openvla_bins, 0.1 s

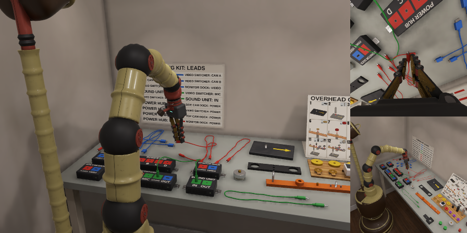R 25 102 1405, 15 89 42, -64 -24 73, 12. Base. Camera 1489, -4 -94 -33

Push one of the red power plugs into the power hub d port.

125 122 122 134 118 119 15 128 128 128
